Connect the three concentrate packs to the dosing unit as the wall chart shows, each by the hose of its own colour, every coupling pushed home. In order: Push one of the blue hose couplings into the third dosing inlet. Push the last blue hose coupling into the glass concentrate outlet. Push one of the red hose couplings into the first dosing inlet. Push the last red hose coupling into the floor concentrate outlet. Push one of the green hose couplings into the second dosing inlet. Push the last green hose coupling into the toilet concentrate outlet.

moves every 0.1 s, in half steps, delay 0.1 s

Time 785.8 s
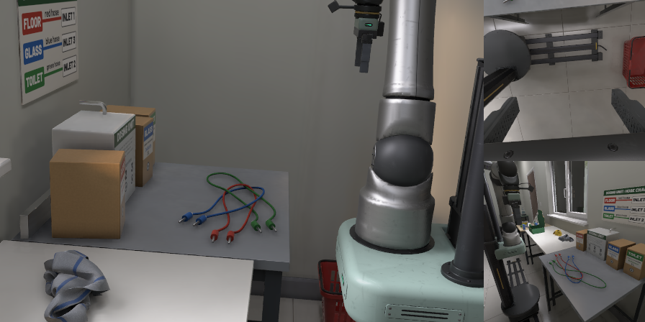C516 R580548656500600500508500600110e582484566

hold
B500499502
B500496508
B500493515
B500489523
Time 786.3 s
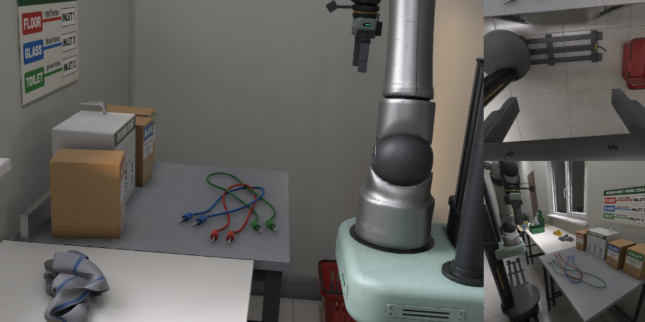C516 R578548657500600500506500600110e581484567

B500485531
B499481538
B498478545
B498475551
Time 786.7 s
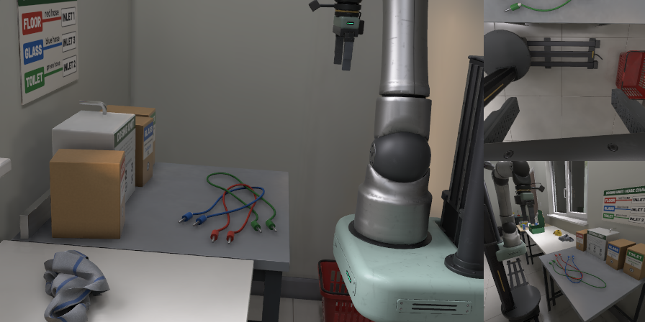C516 R564548663500600500494500600110e578484574

B496471557
B494468562
B492465567
B489462571
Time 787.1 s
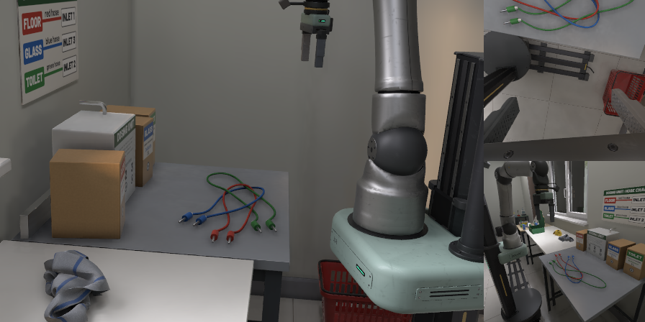C516 R546548670500600500478500598110e575484582

B487460574
B484459577
B480459579
B477460580
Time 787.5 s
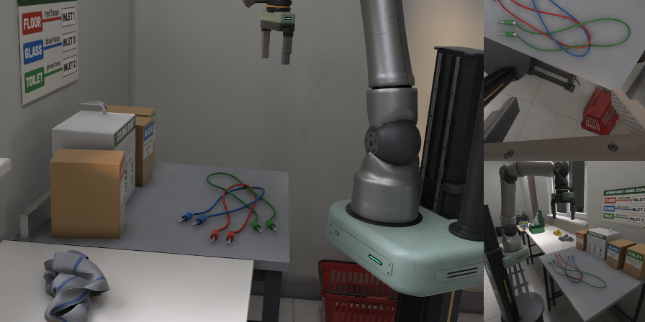C516 R522548675500600500456500590110e570484596

B475460581
B473462582
B471465580
B469467579
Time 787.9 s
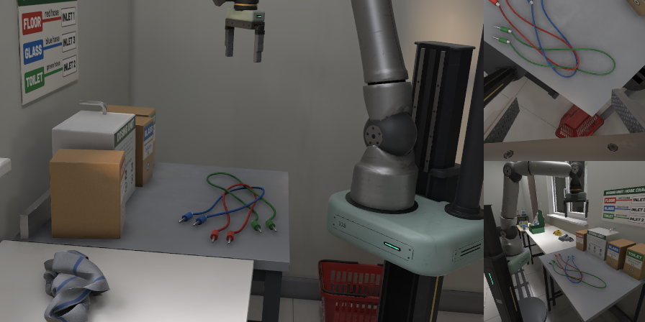C516 R501548675500600500435500576110e566484611

B468470576
B469474573
B470478569
B471481565
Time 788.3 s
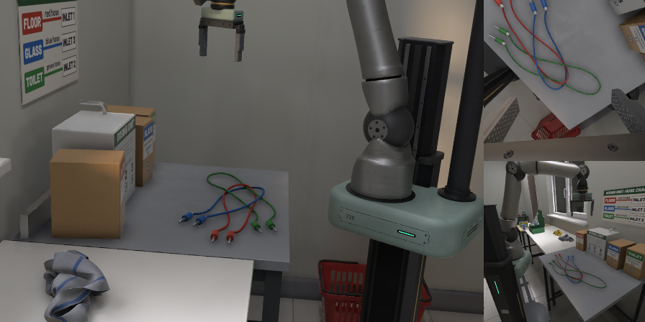C516 R485548669500600500418500557110e564484625

B473484560
B475487555
B478490549
B481492542
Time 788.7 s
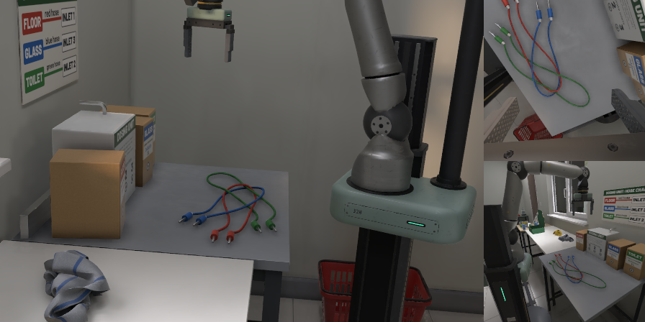C516 R479548663500600500410500543110e564484631

B484494535
B487496528
B491497521
B495499513
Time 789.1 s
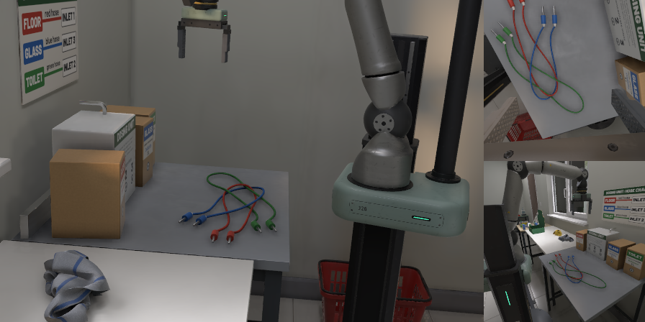C516 R476548658500600500406500534110e564484635

B498500505
hold
hold
hold
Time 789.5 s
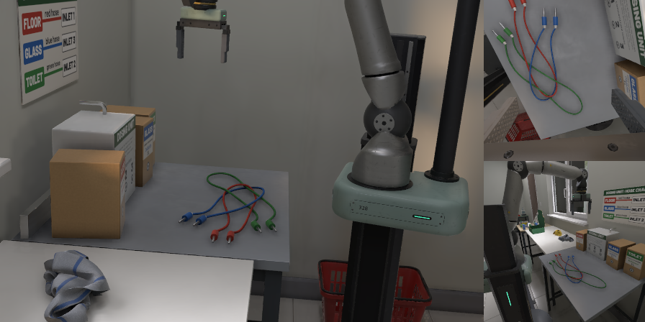C516 R476548657500600500405500532110e564484636

hold
hold
R500502500
R500510500e500510500
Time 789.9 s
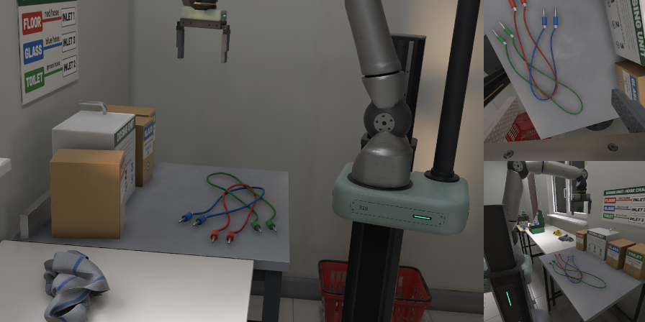C516 R476548657500600500405500532110e564484636

R500522500e500522500
R500532500e500534500
R500542500e500540500
R500552500e500542500
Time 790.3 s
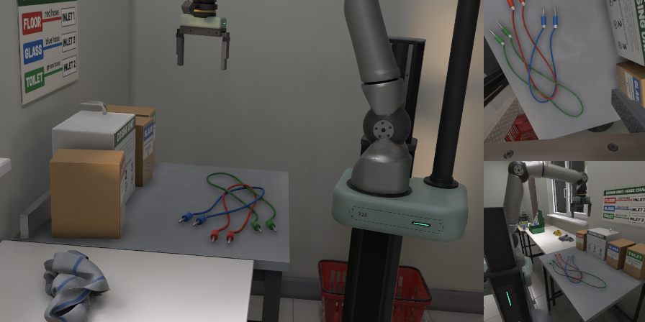C516 R476554657500600500405500532110e564488636

R500550500e500540500
R500542500e500540500
R500538500e500540500
R500540500e500540500
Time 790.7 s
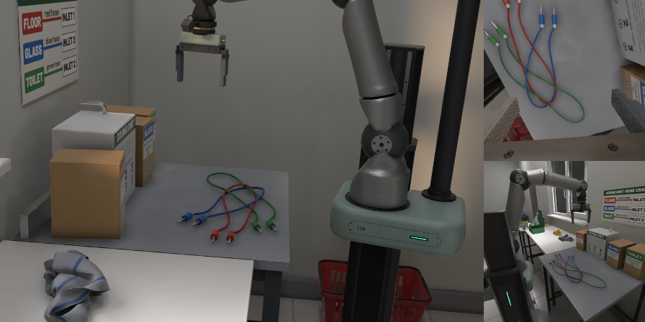C516 R476565657500600500405500532110e564498636

R500538500e500540500
R500538500e500540500
R500540500e500540500
R500540500e500540500
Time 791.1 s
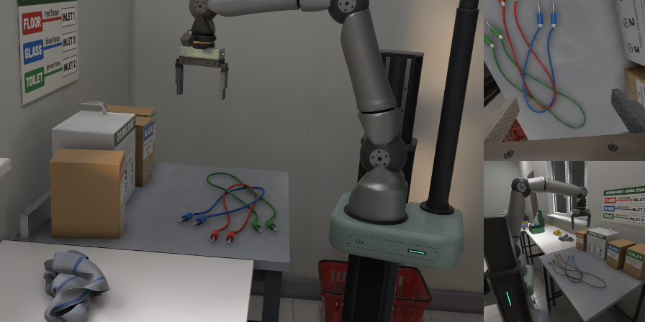C516 R476574657500600500405500532110e564506636

R500538500e500540500
R500540500e500540500
R500538500e500540500
R500538500e500540500
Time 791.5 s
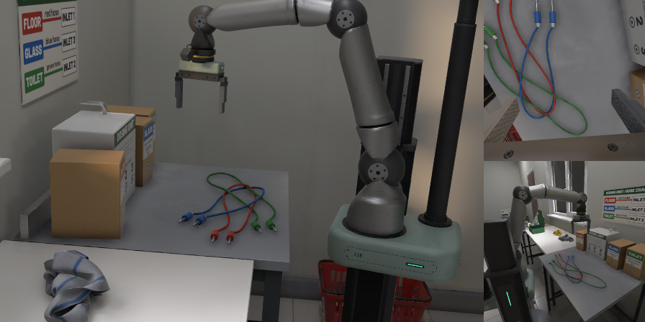C516 R476584657500600500405500532110e564518636

R500538500e500540500
R500538500e500540500
R500530500e502540499
R500516500e502528499
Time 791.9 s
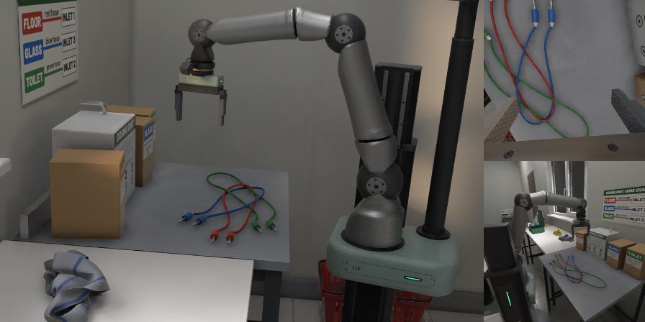C516 R476591657500600500405500532110e564524636

hold
hold
hold
hold
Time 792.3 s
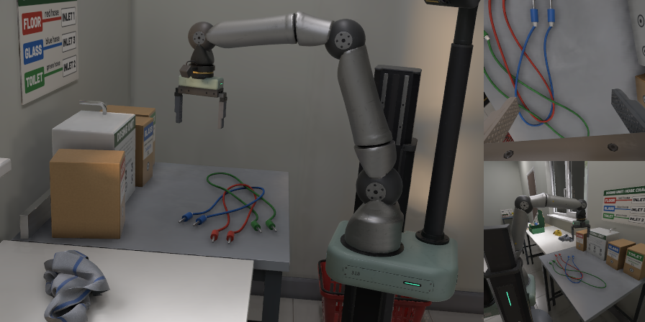C516 R476592657500600500405500532110e564528636

R500502500
R500506497498500501460
R501516492494502502460
R499532483488502504460
R498556468478504507464
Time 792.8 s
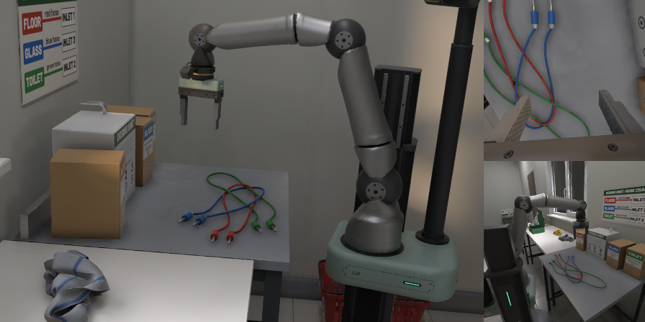C516 R476593656499600498406500533070e565528636

R500572457469506512500
R500582452464506513500
R499586450463506514500
R497588451463508514500
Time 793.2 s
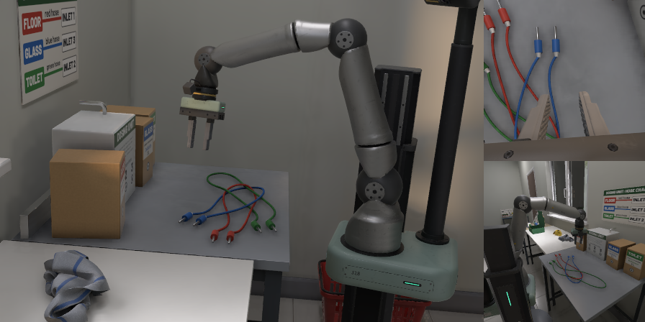C516 R476608647491597477407500536034e565528637

R500586454465508514500
R498580461471506512500
R498568471477504510500
R499548483485502507500
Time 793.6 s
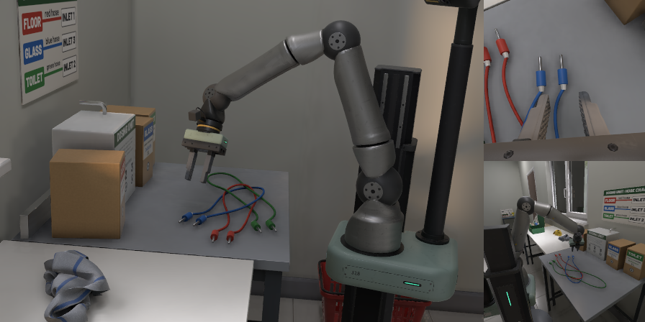C516 R475627637480587455409500541034e562530642

R501530489491502505500
hold
R500504500
hold
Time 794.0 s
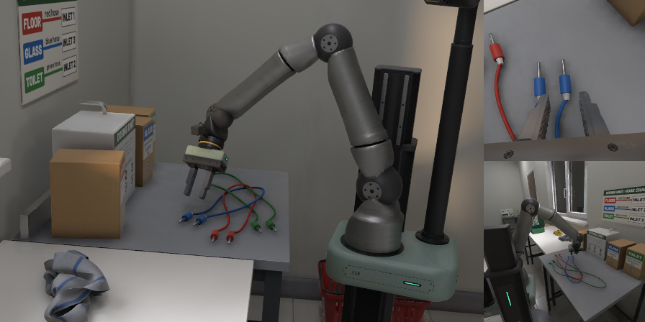C516 R475635634476582448410500543034e559532645

hold
R495512491500498500500
R490526480e481510512
R486540473500498500500
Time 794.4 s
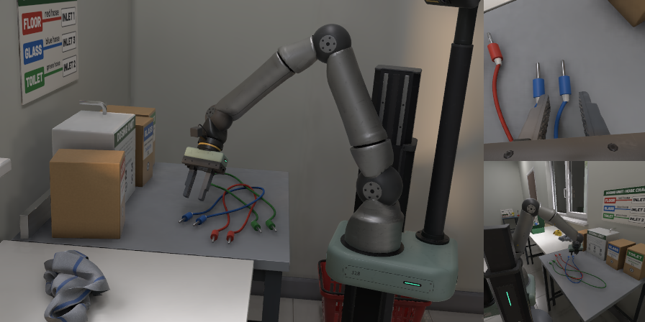C516 R474637633476582448409500542034e558532645

R488548471501498502500
R489542476
R495528487
hold
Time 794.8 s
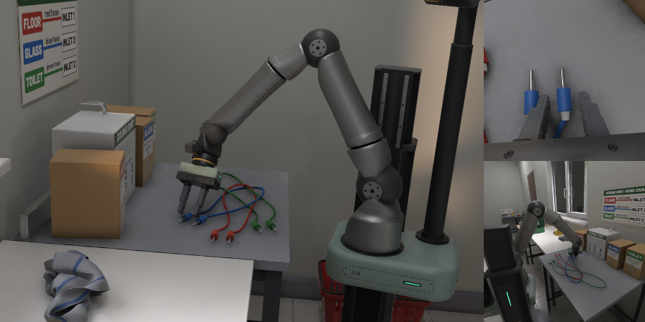C516 R472646628476582448409499541034e551536648

R500504497
R500500500
R500500500500498500466
hold
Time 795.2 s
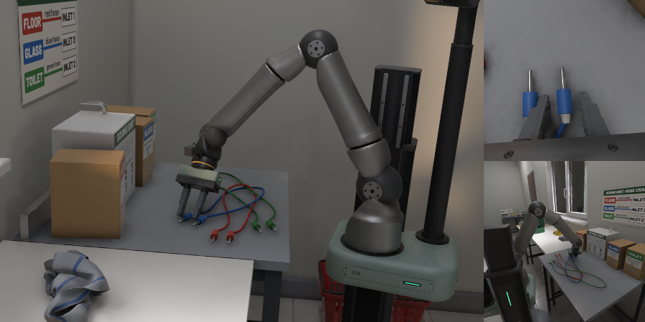C516 R472647627476582448409499541034e550536648

hold
hold
hold
hold
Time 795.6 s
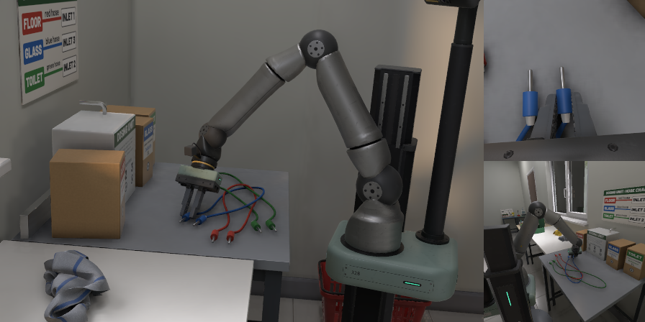C516 R472647627476582448408499540016e550536648

R498490501500504500500
R495476506500508500500
R488460514500520500500
R481446525499534498500
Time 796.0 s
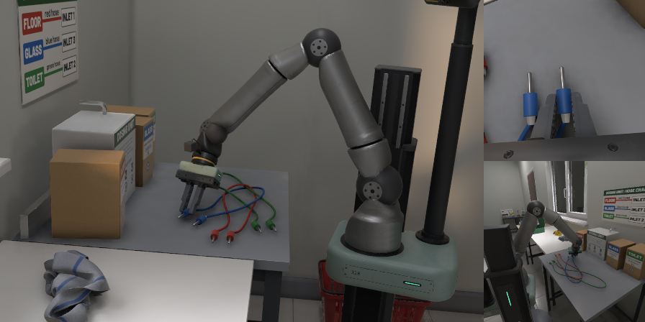C516 R471643628474582449411499545016e552535647

R474442535500546500500
R466448547500552500500
R458464560500556500500
R451480571500556500500
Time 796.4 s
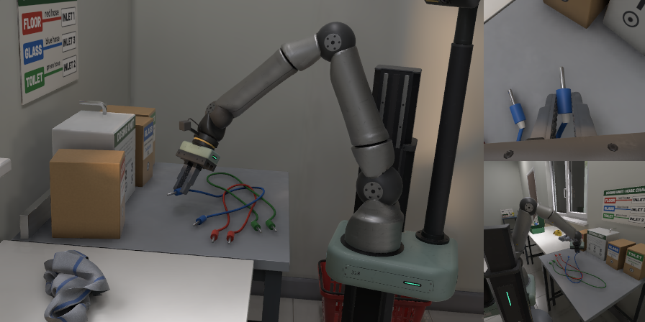C516 R464631637458582461432500574016e560530642

R449490578500556500500
R447498582500556500500
R449504578501554502500
R451510571503552500500
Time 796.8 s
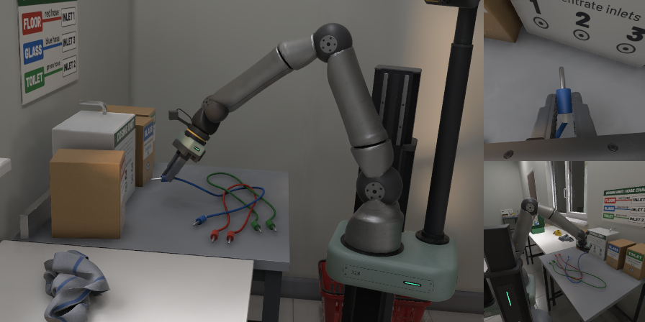C516 R453630655446582482469501595016e558531641

R455520556500546500500
R461530541500540500500
R473528527503530500500
R484518512501518502500
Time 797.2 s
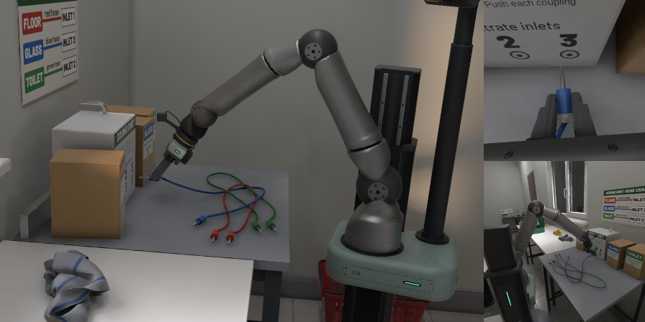C516 R444635667443582501502501600016e549535639

R492510506500508500500
hold
hold
hold
R496500498
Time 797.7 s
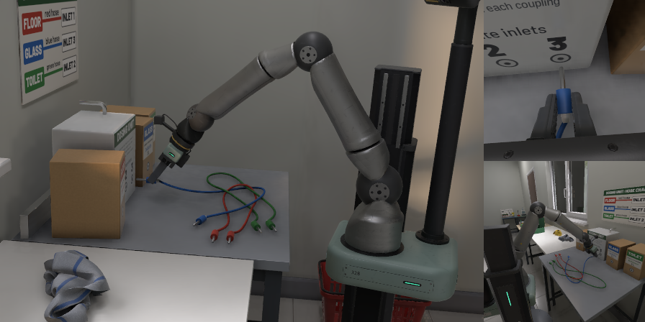C516 R443636668443582504508500600016e545537638

R493500498499502498500
R486502498
R480502500
R477500503
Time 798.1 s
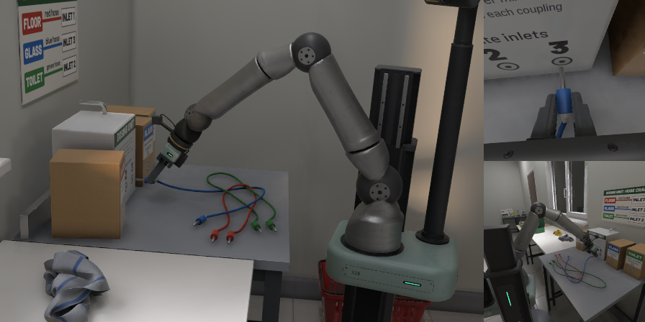C516 R441637667444582504509501600016e544537637

R476498501
R474500500
R476500501
R472500499501500502500
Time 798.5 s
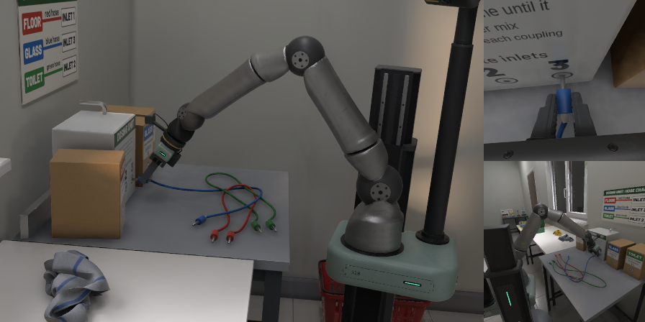C516 R437637668444583504509501600016e540540636

R473500501
R470500501
R477500500
R484500500
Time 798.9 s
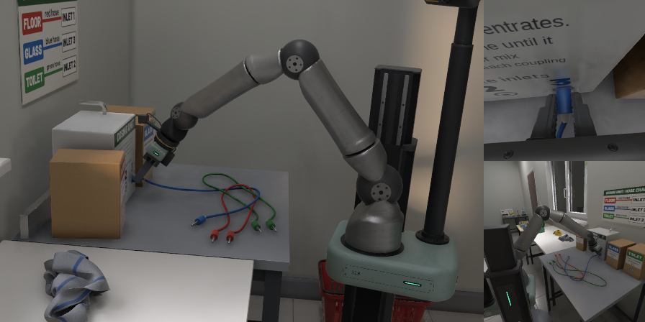C516 R432637668445583505509500600016e537542636

hold
hold
R494500499
R502500499
R503500498
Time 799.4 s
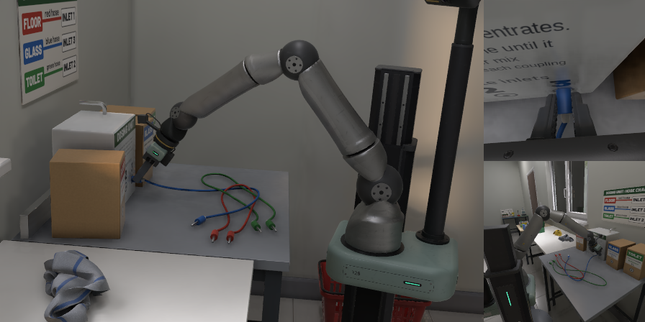C516 R432637668444583505509500600016e537542636

hold
hold
R500500500500500500500
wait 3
R500500500500500500518
hold
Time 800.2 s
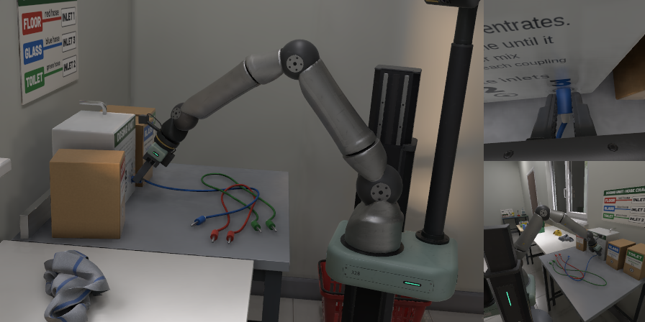C516 R432637668444582505509500600016e537542636

hold
hold
hold
R506494498500498500500
R512484496500496500500
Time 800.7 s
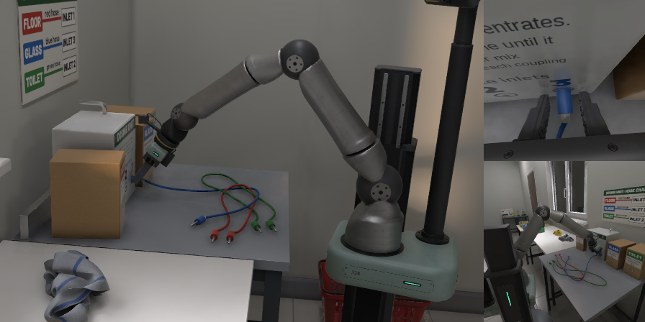C516 R432637668444582505509500600034e537542636

R523470487500484500500
R536460477500472500500
R551464465500460500500
R562476449499450498500
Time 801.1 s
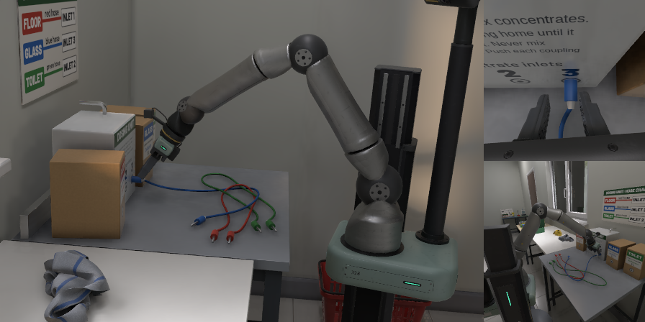C516 R437631666443582499497500600034e544537638

R573488443499446498500
R579498438498444501500
R580504437498444501500
R582506439499444498500
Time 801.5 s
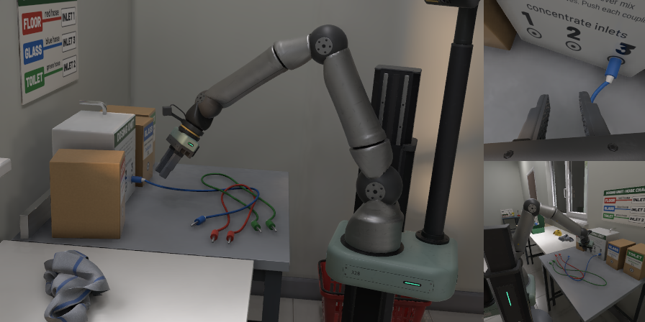C516 R453627653448582477459500591034e556532642

R583510438499444498500
R584512439499446498500
R580518443499452498500
R575524447499460498500
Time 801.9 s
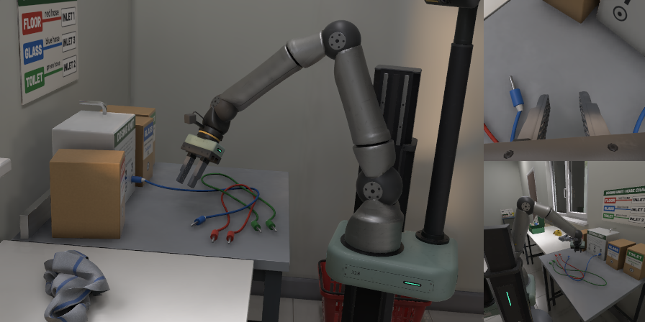C516 R471629639462582458425500566034e564529641

R559524459499470498500
R539516472500480500500
R520510487500490500500
hold
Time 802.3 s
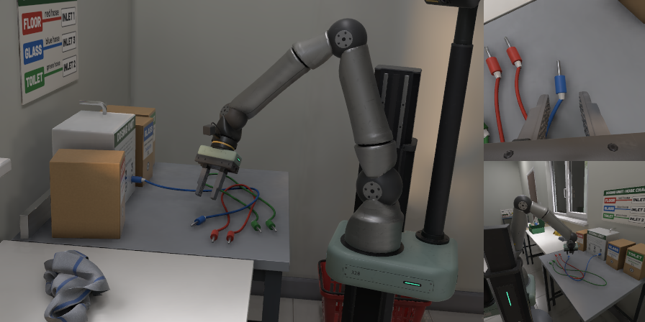C516 R484634629473582450411500546034e566528640

hold
R495514491
R490530480
R483544472
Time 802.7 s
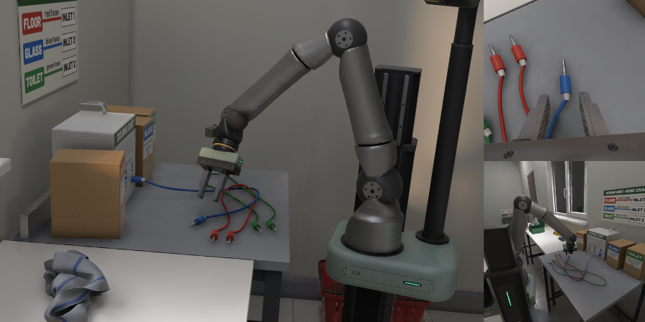C516 R484635628474582449411500546034e565528640

R482550471
R487542480
R494528489500500500500
R498514494
